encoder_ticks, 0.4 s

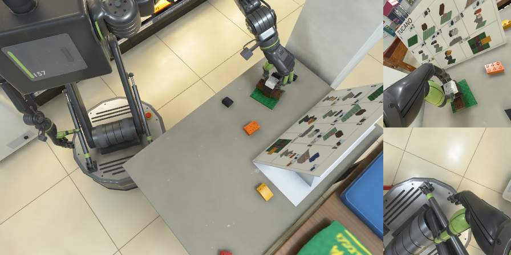R joints -45 13 -6 77 -134 23 -129, 8 -187 380, 2 78 -63, 27 -61 -74, 96, tips 15 -12 123, 21 106 124, 4 106 125, -13 107 122, -28 104 102. L joints 70 125 -89 110 74 -39 36, 236 643 848, 1 1 -100, -77 -63 -1, 28, tips 15 -23 125, 24 -66 126, 7 -67 125, -10 -43 56, -22 -42 51. Torso joints 313. Base. Camera 650 244 1624, -39 10 -92, 29 96 -2
1530,2191,1981,2922,526,2310,579,96,15,-12,123,21,106,124,4,106,125,-13,107,122,-28,104,102,2850,3474,1041,3298,2887,1600,2458,28,15,-23,125,24,-66,126,7,-67,125,-10,-43,56,-22,-42,51,313,0,0,2048

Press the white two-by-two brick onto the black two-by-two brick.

1530,2192,1981,2922,528,2309,578,96,15,-12,123,21,106,124,4,106,125,-13,107,122,-28,104,102,2848,3474,1045,3299,2890,1596,2457,48,15,-14,124,24,-78,125,7,-77,125,-10,-43,60,-21,-40,56,313,0,0,2048
